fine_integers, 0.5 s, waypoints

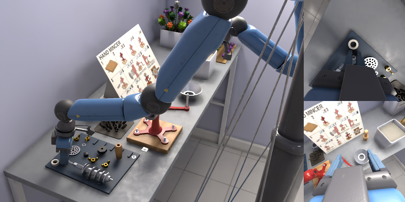R 413 -160 281, 73 0 -68, 0 -100 0, 78. L 490 500 22, 9 11 -99, 74 -67 0, 15. Base. Camera -384 931 901, 58 -59 -55, -71 -71 1
41264,-16040,28145,-28741,-25,-12573,7770,49033,50006,2186,-28103,-12539,-1998,1506,0,0,0

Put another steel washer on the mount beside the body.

41337,-15964,28147,-28751,-29,-12565,7770,48942,49935,3203,-28122,-12546,-1967,0,-3,5,0
